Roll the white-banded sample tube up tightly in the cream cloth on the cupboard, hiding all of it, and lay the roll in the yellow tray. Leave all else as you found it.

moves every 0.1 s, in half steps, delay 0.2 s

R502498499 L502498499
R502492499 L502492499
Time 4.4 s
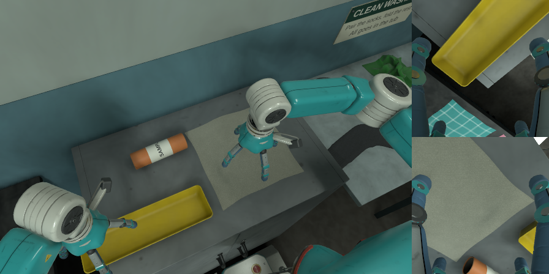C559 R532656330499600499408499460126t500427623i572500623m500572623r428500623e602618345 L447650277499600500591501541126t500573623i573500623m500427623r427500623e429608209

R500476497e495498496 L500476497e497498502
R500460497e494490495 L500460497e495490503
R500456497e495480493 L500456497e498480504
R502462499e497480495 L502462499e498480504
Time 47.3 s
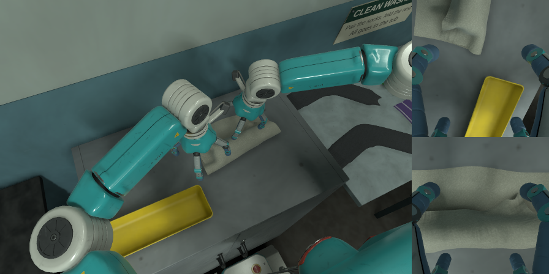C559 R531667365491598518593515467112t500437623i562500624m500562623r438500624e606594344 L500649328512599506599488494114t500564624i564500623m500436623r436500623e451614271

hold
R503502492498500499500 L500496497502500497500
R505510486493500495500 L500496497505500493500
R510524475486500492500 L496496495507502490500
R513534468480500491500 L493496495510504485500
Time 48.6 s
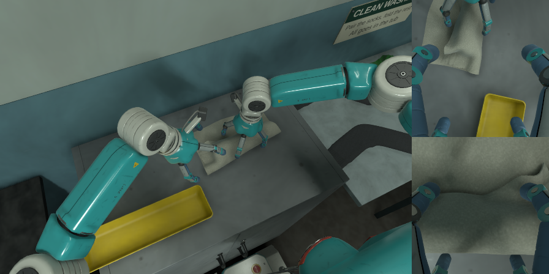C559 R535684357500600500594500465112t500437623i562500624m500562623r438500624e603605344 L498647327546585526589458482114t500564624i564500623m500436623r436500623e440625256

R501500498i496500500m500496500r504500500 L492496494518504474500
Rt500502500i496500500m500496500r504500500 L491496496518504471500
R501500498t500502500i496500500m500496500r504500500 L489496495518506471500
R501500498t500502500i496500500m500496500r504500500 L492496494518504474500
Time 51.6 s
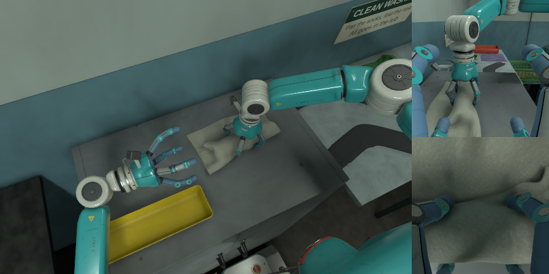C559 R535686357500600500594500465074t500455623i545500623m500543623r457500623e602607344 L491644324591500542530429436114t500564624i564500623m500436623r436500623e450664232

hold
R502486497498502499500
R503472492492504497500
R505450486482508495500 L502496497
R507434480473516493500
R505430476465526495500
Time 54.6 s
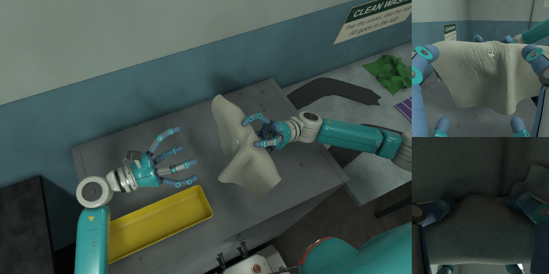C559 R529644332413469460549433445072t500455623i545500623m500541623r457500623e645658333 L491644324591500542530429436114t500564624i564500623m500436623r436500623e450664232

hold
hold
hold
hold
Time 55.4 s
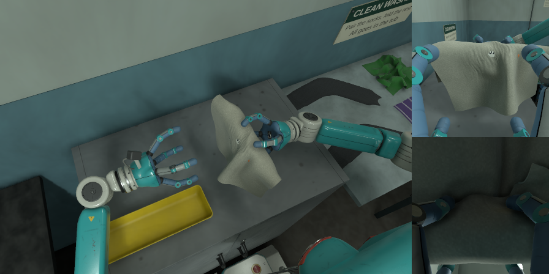C559 R529645332414470460549433445072t500455623i545500623m500541623r458500623e645658333 L491644324591500542530429436114t500564624i564500623m500436623r436500623e450664232

hold
hold
hold
hold
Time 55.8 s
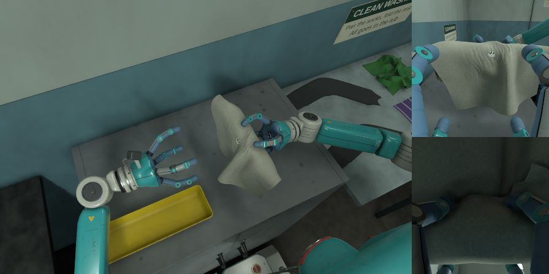C559 R529645332414470460549433445072t500455623i545500623m500541623r458500623e645658333 L491644324591500542530429436114t500564624i564500623m500436623r436500623e450664232

hold
hold
L510498503
L521496508
L542496517
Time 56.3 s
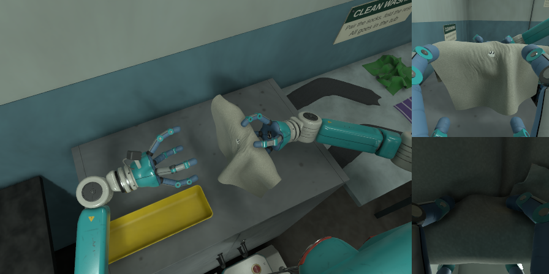C559 R529645332414470460549433445073t500455623i545500623m500541623r458500623e645658333 L491644324591500542530429436114t500564624i564500623m500436623r436500623e450664232

L560498526
L576498534
L584496537
L577496533
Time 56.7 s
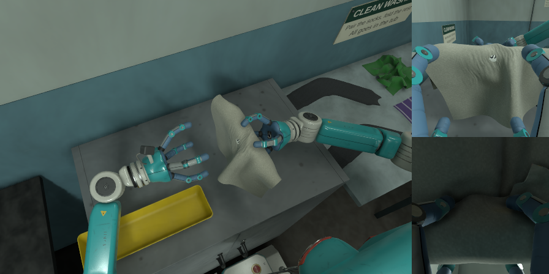C559 R529645332414470460549433445073t500455623i545500623m500541623r458500623e645658333 L499644328591500542530429436114t500564624i564500623m500436623r436500623e453665236

L565498526
L549498520
L542496517
L540496516
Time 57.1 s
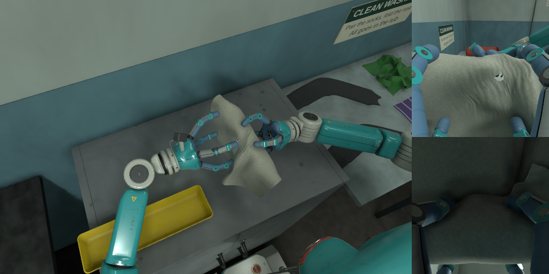C559 R529645332414470460549433445073t500455623i545500623m500541623r458500623e645658333 L515644335591500542529429436114t500564624i564500623m500436623r436500623e458666244

L538498515
L534498511
L523496509t500495500i496500500m500504500r504500500
L512496504m500505500
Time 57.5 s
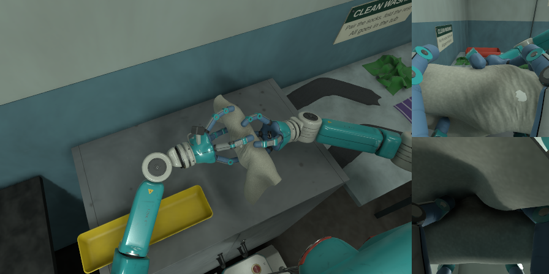C559 R529645332414470460549433445073t500455623i545500623m500541623r458500623e645658333 L524644339591500542529429436114t500564624i564500623m500436623r436500623e462666249

L504498501i496500500r504500500
L501498498t500497500i496500500m500505500r504500500
Li495500500m500505500r505500500
Lm500505500
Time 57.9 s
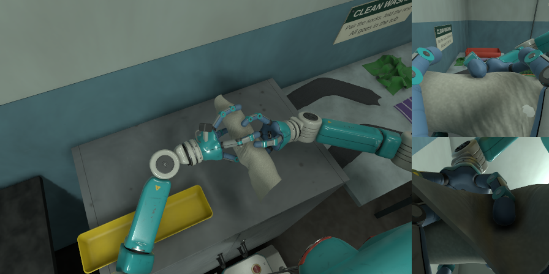C559 R529645332413470460549433445073t500455623i545500623m500541623r458500623e645658333 L527644341591500542530429436106t500560624i560500623m500440623r440500623e463666251

Lt500498500i495500500m500505500r505500500
Lt500497500i495500500m500505500r505500500
Li495500500m500505500r505500500
Lt500497500i495500500m500505500r505500500
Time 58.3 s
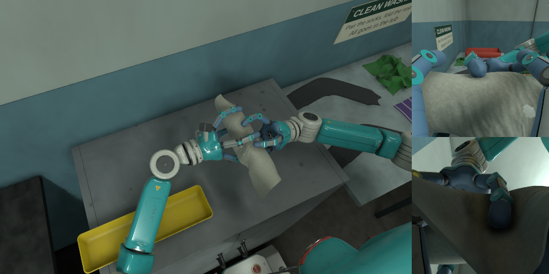C559 R529645332413470460549433445073t500455623i545500623m500541623r458500623e645658333 L527644341591500542530429436099t500558624i556500623m500445623r444500623e463666251

Lt500497500i495500500m500505500r505500500
Lt500496500i495500500m500505500r505500500
Lt500496500i495500500m500505500r505500500
Lt500496500i495500500m500505500r505500500
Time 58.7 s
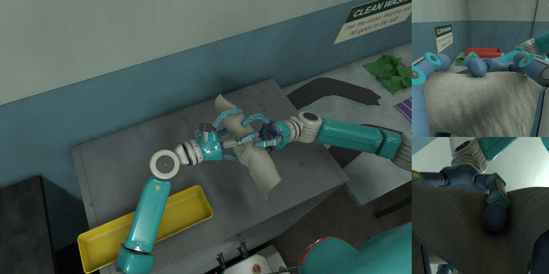C559 R529645332414470460549433445073t500455623i545500623m500542623r458500623e645658333 L527644341591500542530429436091t500554624i550500623m500450623r449500623e463666251

Lt500496500i495500500m500505500r505500500
Lt500496500i495500500m500505500r505500500
Li495500500m500505500r505500500
Lt500496500i495500500m500505500r505500500
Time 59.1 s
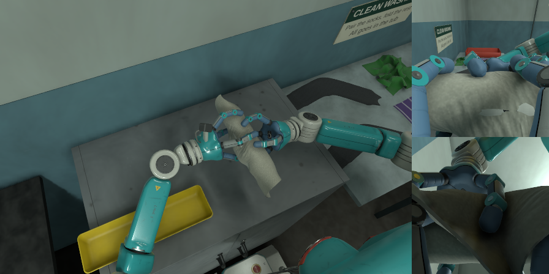C559 R529644332414470460549433445073t500455623i545500623m500542623r458500623e645658333 L527644341591500542530429436082t500550624i545500623m500454623r453500623e463666251

Lt500496500m500505500
Lt500496500i495500500r505500500
Lt500495500m500505500
Lt500495500r500500499
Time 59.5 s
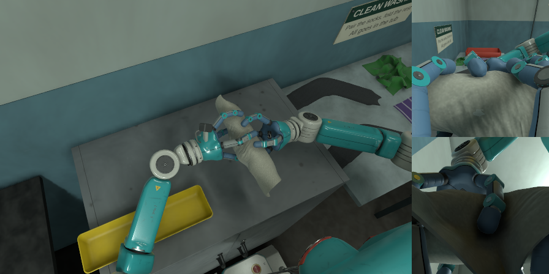C559 R529644332414470460549433445073t500455623i545500623m500542623r458500623e645658333 L527644341591500542530429436076t500545623i544500623m500456623r455500623e463666251

Lt500495500i500500499m500501500
hold
Lt500499499i498500499r502500500
Lt500493499i490500499m500511499r511500500
Lt500487497i482500497m500519497r519500498
Lt500484496i477500495m500524495r524500496
hold
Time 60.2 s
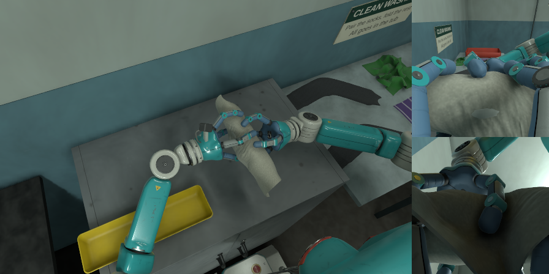C559 R529645332413470460549433445073t500455623i545500623m500542623r458500623e645658333 L527644341591500542530429436073t500542623i543500623m500455623r454500623e463666251

Lt500484497i478500495m500523495
Lt500484497r524500496
hold
hold
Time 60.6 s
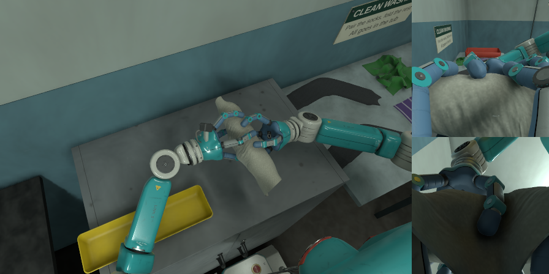C559 R529645332414470460549433445072t500455623i545500623m500541623r458500623e645658333 L527644341591500542530429436070t500541623i540500623m500457623r455500623e463666251

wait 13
Rt500514498i480500497m500480496r520500496
Rt500504500i492500500m500493500r507500500
Rt500493501i506500501m500509501r492500501
Rt500489500i511500500m500514500r487500500
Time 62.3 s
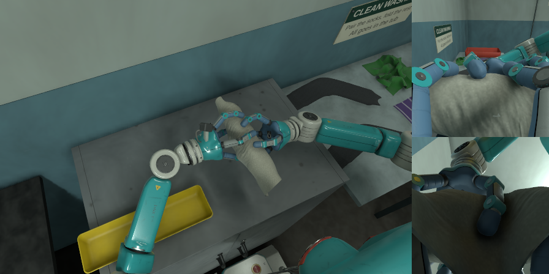C559 R529645332414470460549433445073t500455623i545500623m500542623r458500623e645658333 L527644341591500542530429436070t500541623i540500623m500457623r455500623e463666251

Rt500489500i512500500m500515499r486500499
Rt500490499i510500499m500510499r490500499 Lr523500495
Rt500492499i508500499m500504499r496500499 L502496497500502500500t500484497
hold
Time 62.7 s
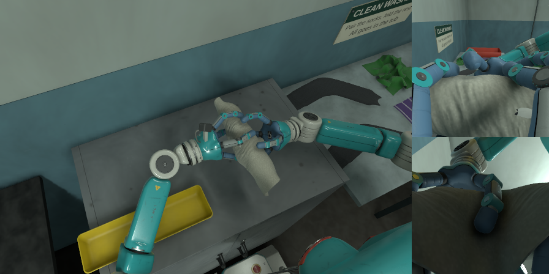C559 R529644332414469460549433445094t500447624i554500623m500554623r446500623e645658333 L527644341591500542530429436070t500540623i539500623m500457623r456500623e463666251

Rm500499500r501500500
Ri499500500 Lm500524495
Li481500495r523500496
Ri498500500
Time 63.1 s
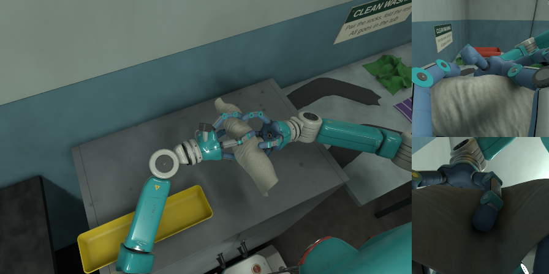C559 R529644332414469460549433445099t500444623i559500623m500556623r444500623e645658333 L527644341591500542530429436069t500539623i537500622m500457623r457500623e463666251

R506500502i498500500
R514500505 Lt500485497
R528498512t500497498
R545496522 Lt500485497i482500496
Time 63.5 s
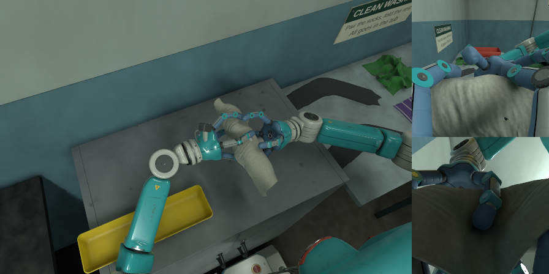C559 R530644332414469460549433445099t500443623i557500623m500556623r444500623e646658333 L527644341591500542530429436068t500538622i536500622m500457623r457500623e463666251

R560494530i498500500 L495496494498500503500m500525494r523500495
R565494529 L484498488494498513500
R563492525t500502501i499500501 L469500481486496527500i483500495
R559492524t500503501 L451502473477494540500
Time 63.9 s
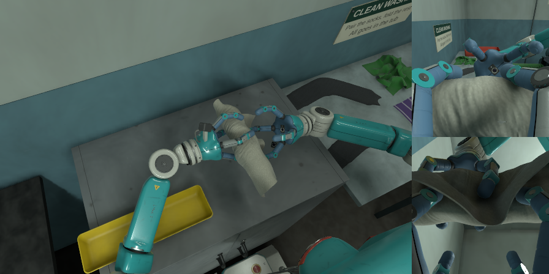C559 R540644337413470460549433445101t500441622i556500623m500556623r445500623e652657333 L526644340591502542531429436066t500537622i534500622m500458623r458500623e463666251

R549494520 L438506466470492550500i483500495
R537494514t500502501 L433508463467492557500t500485497
R523496506 L431508463466492559500
L431506463467490557500
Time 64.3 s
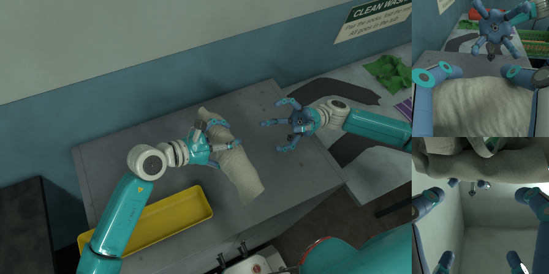C559 R551643343413470460549433445099t500443622i556500623m500556623r445500623e662653332 L515646334582538543556433452065t500537622i534500622m500458623r458500622e448652248

L426506462467488557500
L424508461465482556500
L426506460468470546500
L424504458474454533500
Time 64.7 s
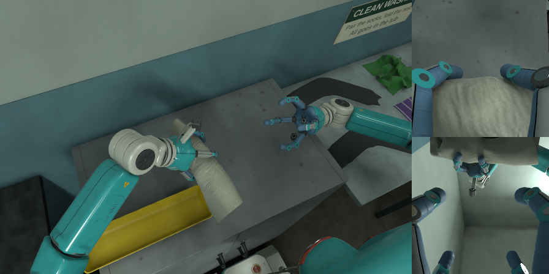C559 R553643343413470460549433445098t500444623i556500624m500556623r445500623e664653331 L498649326553577534584454473065t500537622i534500622m500459623r458500622e437631248

L426502460483442520500
L433498463491436509500
L441498466494434501500
L440498467497432500500
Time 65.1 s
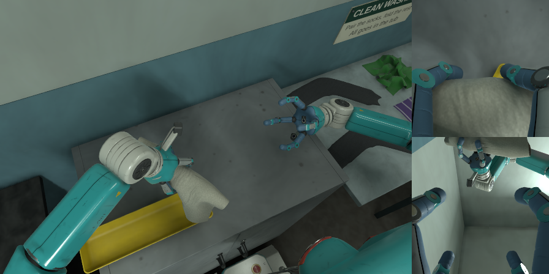C559 R553643343413470460549433445098t500444623i556500624m500556623r445500623e664653331 L481651318523591533595472513065t500537622i534500622m500459622r458500622e432619242

L440498467497432500500
L443496467498432499500r522500495
L442502471498432499500
L439510476497432500500
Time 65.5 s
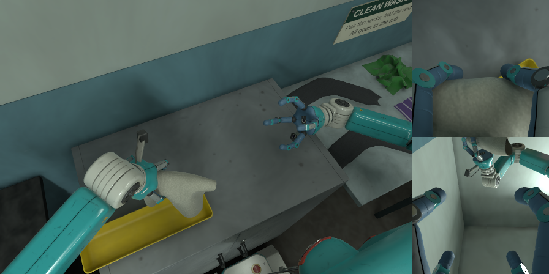C559 R553643343414470460549433445098t500444623i556500624m500556623r445500623e664653331 L468651311504592539577472558065t500538622i534500622m500459622r459500622e429615231

L444522485497442500500
L458536500499460502500
L473538510499478502500
L486530512
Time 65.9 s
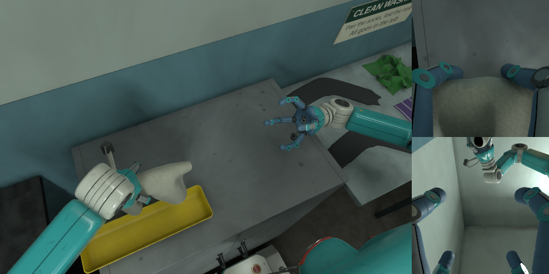C559 R553643343413470460549433445098t500444623i556500624m500556623r445500623e664653331 L454656307486593535541473587065t500538622i533500622m500459622r459500622e428615225

L497518508
L499506502
hold
hold
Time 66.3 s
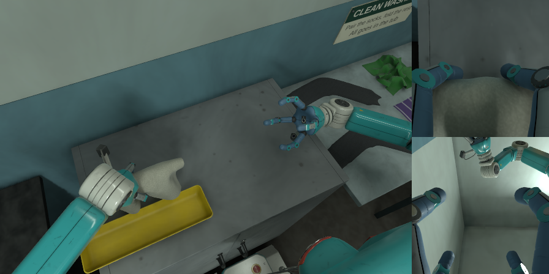C559 R553643343413470460549433445098t500444623i556500624m500556623r445500623e664653331 L452661309484593534538474589065t500538622i533500622m500459622r459500622e428617227

hold
hold
hold
hold
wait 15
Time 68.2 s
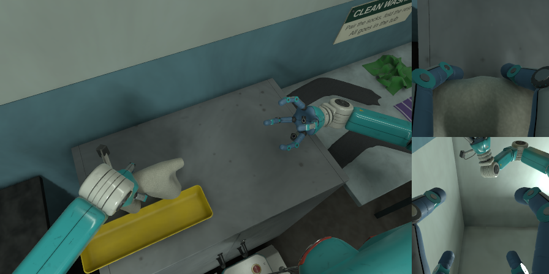C559 R553643343413470460549433445098t500444623i556500624m500556623r445500623e664653331 L452661309484593534538474589066t500538622i533500622m500459622r459500622e428618227

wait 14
L500506503
L498518506
L497530508501498498500
L499536504
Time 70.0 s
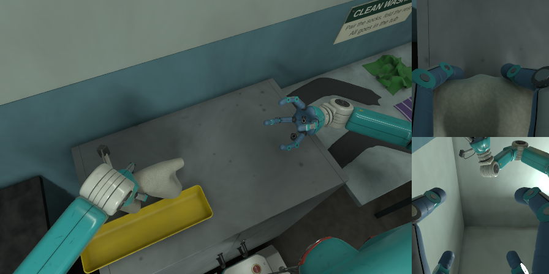C559 R553643343413470460549433445098t500444623i556500624m500556623r445500623e664653331 L452662310484593534538474589066t500538622i533500622m500459622r460500622e428618227

L506534487
L514524473500500500500
R501496498 L518518461498500499500
L517514458
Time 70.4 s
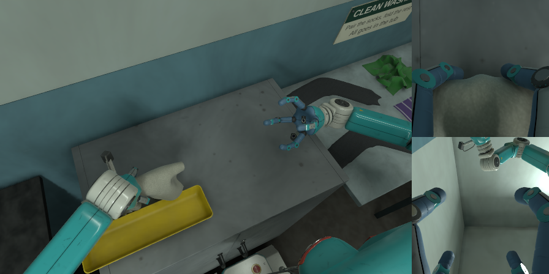C559 R553643343413470460549433445098t500444623i556500624m500556623r445500623e664653331 L452670309485593534537473589066t500538622i533500622m500459622r460500622e429622227

L517516458495500497500
L519516459491500496500
L519518462485500494500
L518522464478500489500
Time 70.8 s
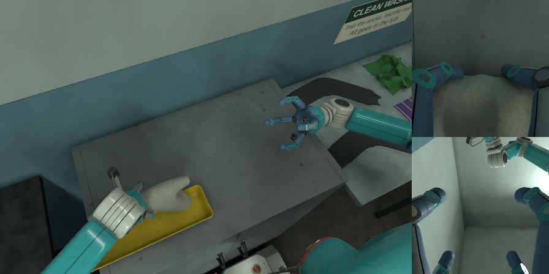C559 R553643343413470460549433445098t500444623i556500624m500556623r445500623e664653331 L456674300486594532537475590066t500538622i533500622m500459622r460500622e428622221

L516526467470502486500
L514528470464502485500
L509524480470500486500
L505518489478500489500
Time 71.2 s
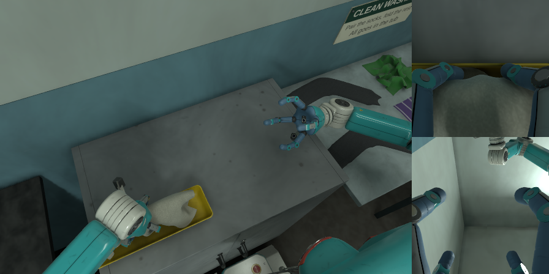C559 R553643343413470460549433445098t500444623i556500624m500556623r445500623e664653331 L460680293494599514536489593065t500538622i533500622m500459622r460500622e429623222

L502510494487500494500m500523495
hold
hold
hold
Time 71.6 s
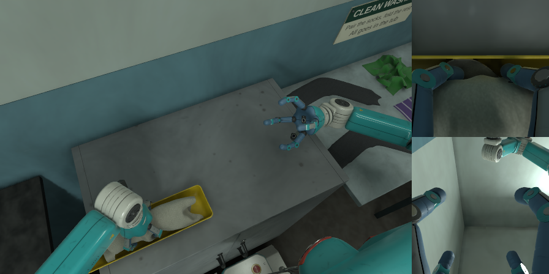C559 R553643343413470460549433445098t500444623i556500624m500556623r445500623e664653331 L461684290501600500535500594065t500538622i533500622m500459622r460500622e429626226

hold
L500498500
L501502498
L501506498
L501508498
L501506498
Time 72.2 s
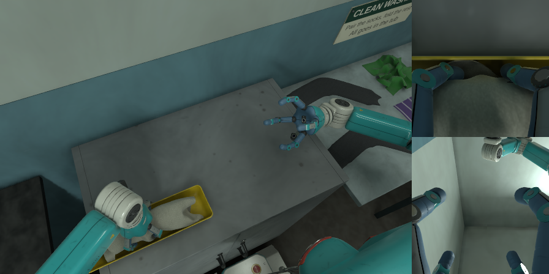C559 R553643343413470460549433445098t500444623i556500624m500556623r445500623e664653331 L461685290501600500535500594065t500538622i533500622m500459622r460500622e430627226

L501506498
L500506500
L500508500
L501496498
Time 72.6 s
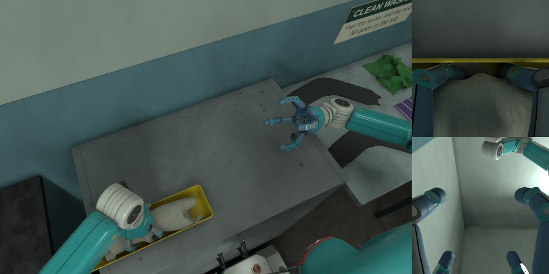C559 R553643343413470460549433445098t500444623i556500624m500556623r445500623e664653331 L461687290501600500535500594064t500538622i532500622m500460622r460500622e430627226

Li485500496m500522495r521500496
L500498500
hold
hold
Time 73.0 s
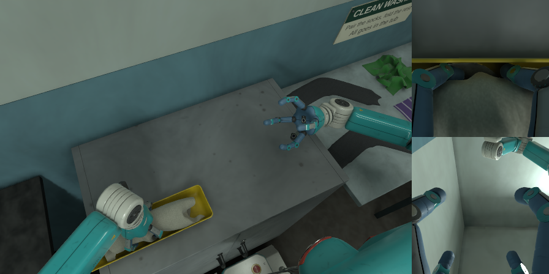C559 R553643343413470460549433445098t500444623i556500624m500556623r445500623e664653331 L461687290501600500535500594063t500537622i532500621m500461622r460500622e430627226

hold
Lt500486497i486500497m500520496r520500496
Lt500494499i496500500m500511499r510500499
Lt500506501i511500502m500497501r497500501
Lt500512501i518500501m500490501r490500501
Lt500512501i519500501m500489501r489500501
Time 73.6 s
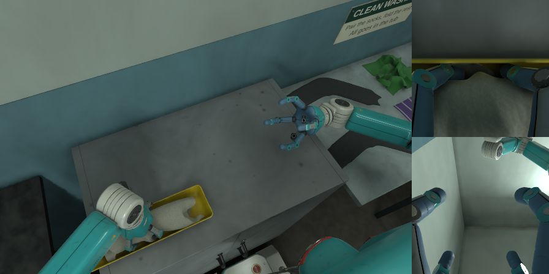C559 R553643343413470460549433445098t500444623i556500624m500556623r445500623e664653331 L461686290501600500535500594064t500538622i532500622m500460622r460500622e430627226

Lt500509500i518500500m500490500
Li516500500
Lt500508500i518500499m500490499r493500499
Lt500508500i519500498m500489499
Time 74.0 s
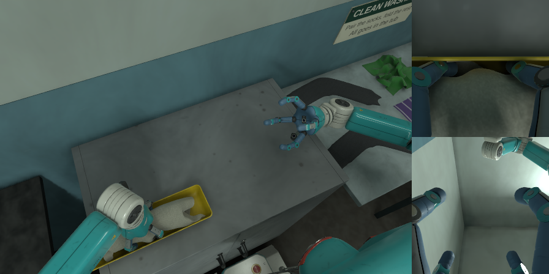C559 R553643343413470460549433445098t500444623i556500624m500556623r445500623e664653331 L461686290501600500535499594076t500545623i541500623m500456624r454500624e430627226

Lt500509500i519500498m500488499r492500499
Lt500509499i519500497m500487498r491500499
Lt500509499i519500497m500485498r490500499
Lt500510499i520500497m500484498r489500499
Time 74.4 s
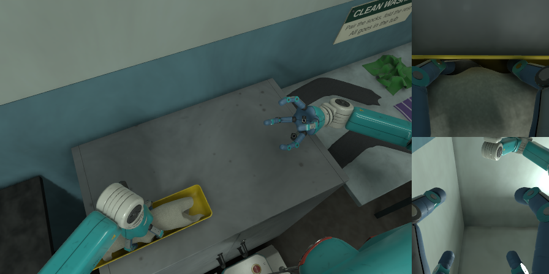C559 R553643343413470460549433445098t500444623i556500624m500556623r445500623e664653331 L461686290501600500535500594077t500547623i545500624m500456624r454500623e430627226

Lm500483498
Lt500510500i520500497m500482498r488500499
Lt500511499i521500496m500481497
Lm500480497r488500498
Lt500512499i522500496m500479497r487500498
Lm500479497
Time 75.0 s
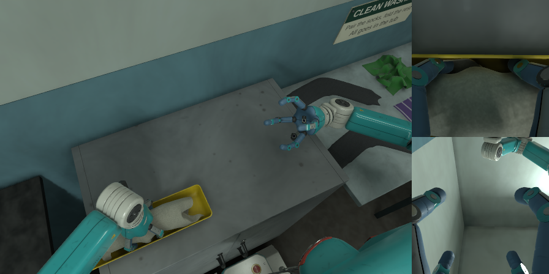C559 R553643343414469460549433445098t500444623i556500624m500556623r445500623e664653331 L461685290501600500535500594078t500547623i546500624m500456623r453500624e430627226

Lt500512500i523500496m500478497r487500498
Lt500513499m500478496
Li524500495m500477496
Lt500513499m500477496r487500498
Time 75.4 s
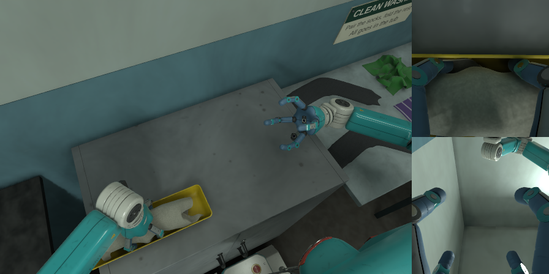C559 R553643343414469460549433445098t500444623i556500624m500556623r445500623e664653331 L461685291501600500535500594080t500548623i547500623m500454623r452500623e430627226

L500506497t500514499i525500495m500477496
L500502497i525500495m500476495
L500494497i525500495m500476495
L500482497502500501500t500514499i525500495m500476495
